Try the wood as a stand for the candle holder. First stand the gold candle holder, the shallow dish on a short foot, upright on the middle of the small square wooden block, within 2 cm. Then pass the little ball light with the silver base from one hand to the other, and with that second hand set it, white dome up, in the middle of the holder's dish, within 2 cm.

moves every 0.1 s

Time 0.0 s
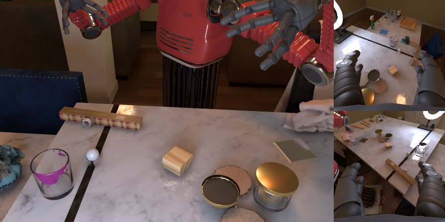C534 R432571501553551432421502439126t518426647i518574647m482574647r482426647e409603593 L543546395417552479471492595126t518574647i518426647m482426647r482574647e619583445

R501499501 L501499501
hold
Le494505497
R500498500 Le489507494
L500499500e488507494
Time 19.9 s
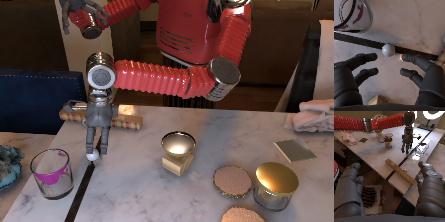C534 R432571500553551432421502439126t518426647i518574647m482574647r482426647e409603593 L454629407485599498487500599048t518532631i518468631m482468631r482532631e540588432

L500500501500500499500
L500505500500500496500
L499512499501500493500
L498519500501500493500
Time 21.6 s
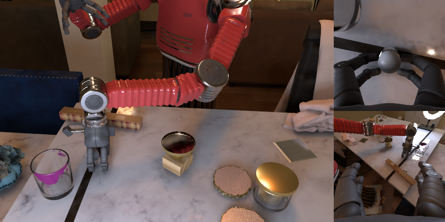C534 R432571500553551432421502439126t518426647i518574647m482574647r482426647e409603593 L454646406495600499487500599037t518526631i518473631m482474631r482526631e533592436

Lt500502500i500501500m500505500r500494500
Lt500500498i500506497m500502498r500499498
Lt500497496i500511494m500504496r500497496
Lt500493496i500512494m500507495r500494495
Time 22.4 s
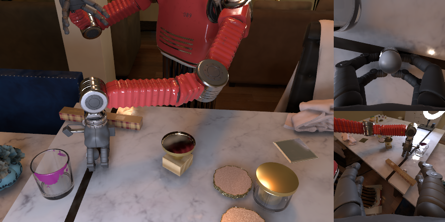C534 R432571500553551432421502439126t518426647i518574647m482574647r482426647e409603593 L454646406495600499487500599033t518525631i518476631m482490626r482511625e533592436

R501499499t500502500i500499500m500499500r500501500 L501497501
R503501493499499499500t500505500i500495500m500495500r500505500 L501489500
R506504485498497499500t500508500i500492500m500492500r500508500 L501478500e500496498
R509507479498496498500t500510500i500490500m500490500r500510500 L500466501
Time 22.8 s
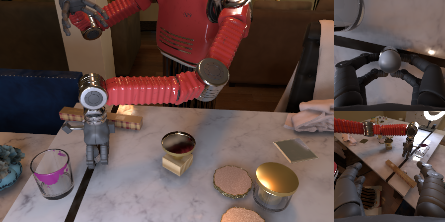C534 R433571498554550433421502438124t518430647i518570647m482570647r482430647e410604590 L454644406495600499487500599033t518524631i518476631m482491626r482510626e533591436

R510508474497496498500t500510500i500490500m500490500r500510500 L501459503500502501500
R511508470497496497500t500508500i500489500m500489500r500511500 L503453507501505502500
R513510466496495497500t500506500i500489500m500489500r500511500 L507452513501509504500
R513511464496494497500t500505500i500489500m500489500r500511500 L510461518501513505500
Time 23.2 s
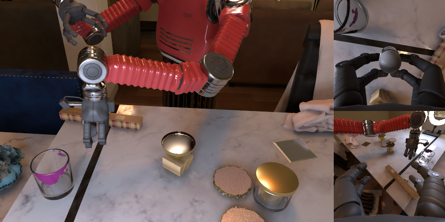C534 R437575486561545435426503433099t518442647i518557647m482557647r482443647e414607580 L454626408492600500492499600033t518524631i518476631m482491626r482510626e536585433

R513511463496494497500t500505500i500489500m500489500r500511500 L511472522502515506500
R513511463496494497500t500507500i500489500m500489500r500511500 L511481525503516507500e523496492
R513512463496495497500t500508500i500489500m500489500r500511500 L511484525503517508500
R514512463496495497500t500509500i500489500m500489500r500511500 L511485525502518507500
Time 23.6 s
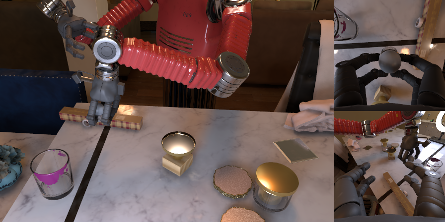C534 R444581468570538439434502425075t518451647i518542647m482542647r482458647e420607568 L459614419482598506518498598033t518524631i518476631m482491626r482510626e546583429

R513511465496495497500t500508500i500489500m500489500r500511500 L511487525502517507500
R512510466496495497500t500508500i500489500m500489500r500511500 L511487524503517507500
R511509470497496497500t500508500i500495500m500495500r500505500 L511487523503516507500
R510507474497496498500t500510500i500496500m500496500r500504500 L509488521502515506500
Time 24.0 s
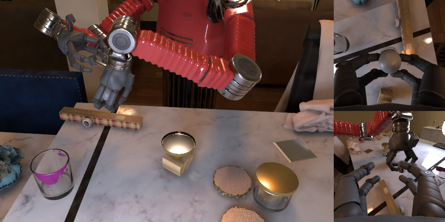C534 R449586455576532443439501420055t518460647i518531647m482531647r482469647e427606556 L462610428475596513540498592033t518524631i518476631m482491626r482510626e553585428

R508506478498497499500t500510500 L508490518502513505500
R506505483498498499500t500507498i500487497m500487497r500513497 L506491513502509504500
R505503488498499499500t500501499i500499499m500499499r500501499 L505493510501506503500
R503501495t500502499i500499499m500499499r500501499 L503496506
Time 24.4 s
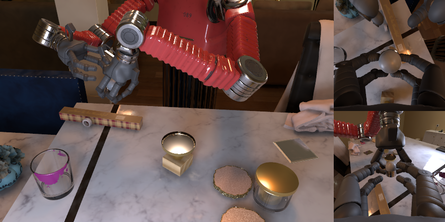C534 R452589445579528446443500418036t518470646i518523646m482523646r482477646e431603550 L465606436470594519555500583033t518524631i518476631m482491626r482510626e557585428

R502499499500500500500t500501501i500505501m500505501r500495501 L501498503501502500500
Ri500503501m500503501r500497501 L500499501501501500500
hold
L501498500
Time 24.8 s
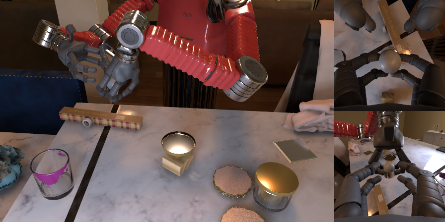C534 R452589445579528446443500417040t518471647i518528646m482528646r482472646e431603549 L465606436470593521557500582033t518524631i518476631m482491626r482510626e557585428

hold
R500497501
R500497502
R501497502
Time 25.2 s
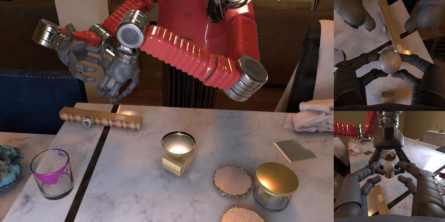C534 R452589445579528446443500418040t518471647i518528647m482528647r482472647e431603549 L465605436470593521557500582033t518524631i518476631m482491626r482510626e557585428

hold
hold
R508501495
R515503491
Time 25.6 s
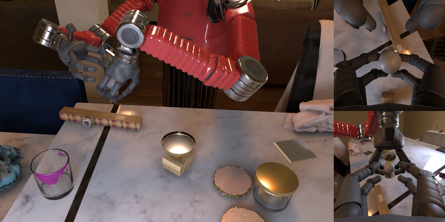C534 R453589445579528446443500418040t518471647i518528647m482528647r482472647e431603549 L465605436470593521557500582033t518524631i518476631m482491626r482510626e557585428

R518504490
R515504491
R513503492
R513503493
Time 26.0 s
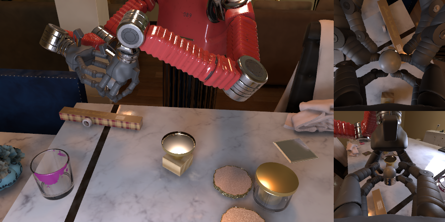C534 R460591440579528446443500418040t518471647i518528647m482528647r482472647e435604546 L465605436470593521557500582033t518524631i518476631m482491626r482510626e557585428

R512502494
R509501495
hold
R503499499r500499500
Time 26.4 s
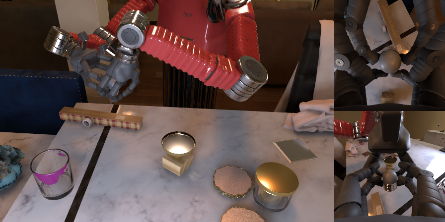C534 R463592438579528446443500418040t518472647i518528647m482528647r482472647e437604545 L465606436470593521557500582033t518524631i518476631m482491626r482510626e557585428

Rt500502500i500498500m500498500r500502500
Rt500505500i500495500m500495500r500505500
Rt500505500i500495500m500495500
Rt500505500i500495500m500495500r500505500
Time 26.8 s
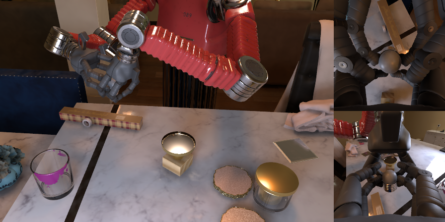C534 R463593438579528446443500418032t518476647i518524647m482525647r482475647e437604544 L465605436470593521557500582033t518524631i518476631m482491626r482510626e557585428

Rt500505500i500495500m500500499r500501500
Rt500505500i500495500m500500499r500500499
Rt500502499i500496498m500494498r500506498
Rt500504498i500492497m500488497r500511497
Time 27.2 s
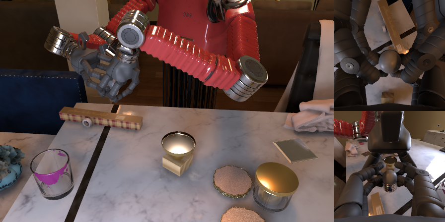C534 R463593438579528446443500418021t518482646i518519646m482525646r482476646e437604544 L465605436470593521557500582033t518524631i518476631m482491626r482510626e557585428

Rt500506497i500489496m500483496r500516496
Ri500491497
hold
Ri500498499
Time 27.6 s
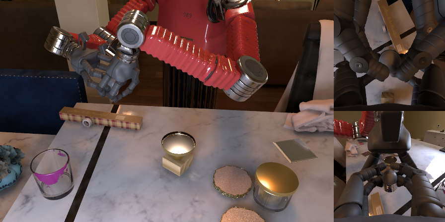C534 R463593438579528446443500418005t518487644i518509642m482524647r482477646e437604544 L465605436470593521557500582033t518524631i518476631m482491626r482510626e557585428

hold
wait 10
Lt500490494i500514495
hold
hold
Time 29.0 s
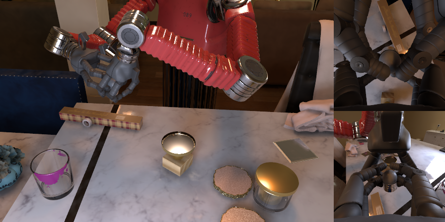C534 R463593438579528446443500418005t518487643i518508642m482524647r482477646e437604544 L465605436470593521557500582033t518524631i518476631m482491626r482510626e557585428

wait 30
Lt500495498i500508498
Lt500501500i500501500
Li500499500m500499500r500501500
hold
Rm500485495 Lt500500499m500498500r500502500
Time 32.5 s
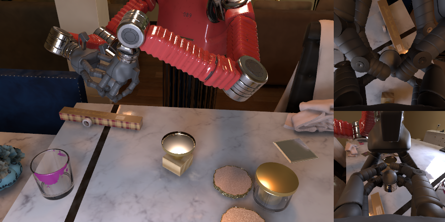C534 R463593438579528446443500418005t518487643i518508642m482524647r482477646e437604544 L465605436470593521557500583036t518526631i518474631m482490626r482510626e557585428

Lt500501499i500499500m500498500r500502500
Lt500504500i500495500m500494501r500506501
Lt500507501i500491501m500486503r500514503
Lt500508501i500490505m500482503r500518503
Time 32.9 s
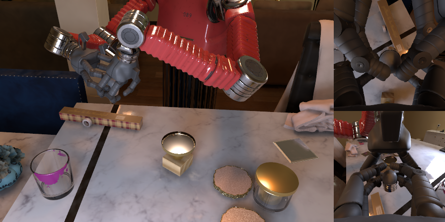C534 R463593438579528446443500418005t518487643i518508642m482524646r482477647e437604544 L465605436470593521557500582048t518532631i518468632m482481628r482519628e557585428

Lt500504502i500493506m500484505r500516505
Lt500500501i500498503
Lt500499500i500501499m500494502
L504500499i500503497r500502501
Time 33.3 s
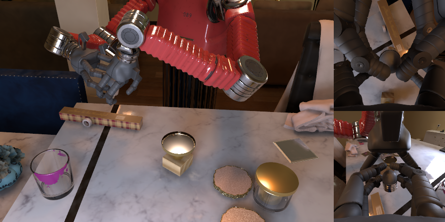C534 R463593438579528446443500418005t518487643i518508642m482524646r482477647e437604544 L465605436470593521557500582053t518534632i518464636m482468632r482532632e557585428

L510502495i500503496
L517504489t500499500
L523505484
Re495498502 L521505485500499500500
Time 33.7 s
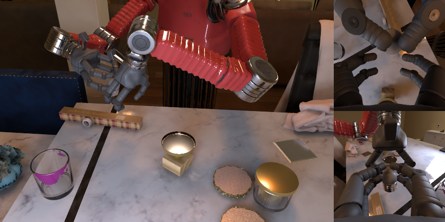C534 R463593438579528446443500418005t518487643i518508642m482524646r482477647e437604544 L472607432470593521557500582050t518533632i518467632m482467632r482532632e564586427

Re487493506 L511502493
R501499501e482489508 L503499499
Re482487509 L500498501
Re483486508
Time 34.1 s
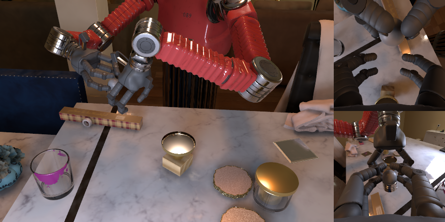C534 R464593438579528446443500418005t518487643i518508642m482524646r482477647e430600547 L474608430470593520556500583050t518533632i518467632m482467632r482532632e566586427

Re483484507
Re484483506
Re486482506
Re488482505
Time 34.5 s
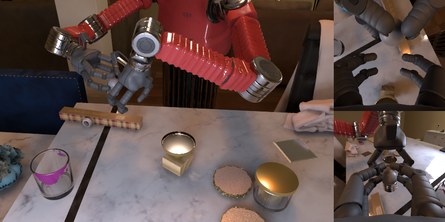C534 R464593438579528446443500418005t518487643i518508642m482524646r482477647e424593550 L474608430470593520556500583050t518533632i518467632m482467632r482532632e566586427

Re489482504
Re489481503
R502499500e492485503 L507498494
R506500498499502499500e496495502 L520496480500498500500
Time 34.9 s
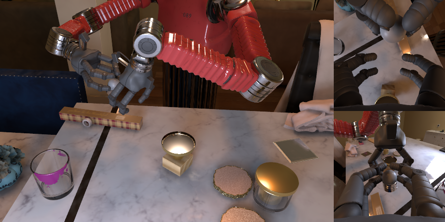C534 R464593438579527445443500418005t518487643i518508642m482524646r482477647e419585552 L476608428470593520556500583050t518533632i518467632m482467632r482532632e567586427

R513501495498504499500 L531494468500495500500
R519503493497506498500 L536491463500494500500
R523504491497508497500 L536489461499494500500
R526505489496510497500 L534489462500494500500
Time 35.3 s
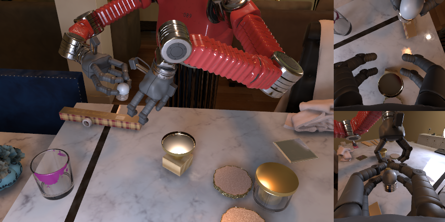C534 R472595434574522436435499424005t518487643i518508642m482524646r482477647e420588552 L491605412469593517548500588050t518533632i518467632m482467632r482532632e579582427

R531505486495512497500 L534489461500494500500
R537507483495513496500 L534489461500494500500
R540508482494514495500e510504490 L534488461499494500500
R540508481494515495500 L534489462499494500500
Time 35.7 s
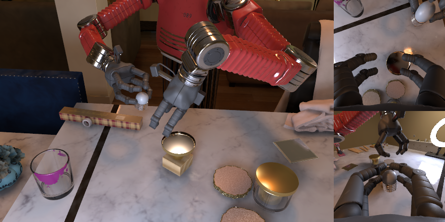C534 R487598426561513422421498438005t518487643i518508642m482524646r482477647e423592550 L505601395467593514540500592050t518533632i518467632m482467632r482532632e587577428

R540508482494515495500 L534489461500494500500
R537506484494513495500 L534490462500494500500
R532506486495512496500 L534489462499494499500
R526506487496511497500 L533489463499494499500
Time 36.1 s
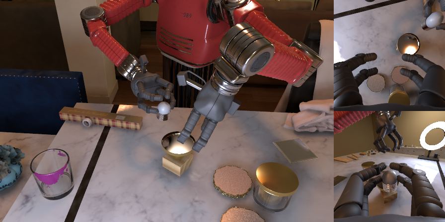C534 R501601419548503412412499452005t518487643i518508642m482524646r482477647e430581539 L518597380466593512533500594050t518533632i518467632m482467632r482532632e590573428

R519504489497509498500 L530490466500495500500
R516503492497507499500 L526491470500495500500
R511501495498505499500e512505493 L521493476499496499500
R506500498e506505497 L516494483499497499500
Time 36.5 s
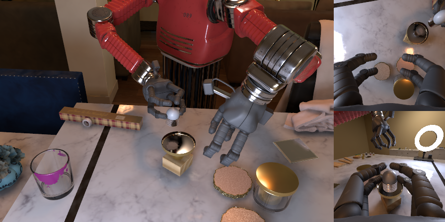C534 R507603415538498408408500462005t518487643i518508642m482524646r482477647e437580533 L530594367465593510526499596050t518533632i518467632m482467632r482532632e588570427

Re502502499 L510495489
L504497495
hold
hold
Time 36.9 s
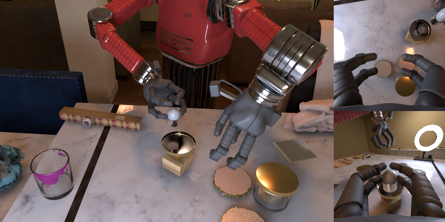C534 R507603415538498407407500462005t518487643i518508642m482524646r482477647e438581533 L532593363465593509525500597050t518533632i518467632m482467632r482532632e586568427

R504501493
R508505484
R510508480
R509509481
